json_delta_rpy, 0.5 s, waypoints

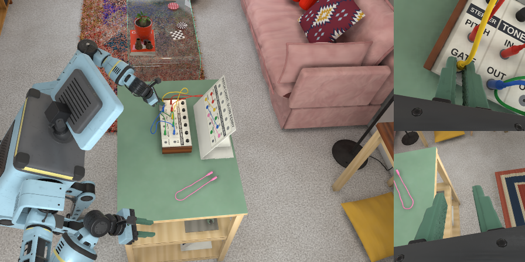R 457 -378 1068, 81 7 -58, 9 -100 1, 34. L 549 420 819, 57 17 -80, 27 -96 -1, 9. Base. Camera 458 -878 2350, 14 58 -81, 99 -12 8

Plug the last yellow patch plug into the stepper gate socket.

{"right": {"position": {"x": 1.4, "y": 1.0, "z": 0.1}, "rotation": {"roll": 0.0, "pitch": 0.1, "yaw": 0.0}}, "left": {"position": {"x": -1.1, "y": -0.2, "z": -1.8}, "rotation": {"roll": -0.4, "pitch": 1.3, "yaw": -0.1}, "grip": 0.20}, "base": {"forward": 0.0, "left": 0.1, "turn_left": 0.0}}
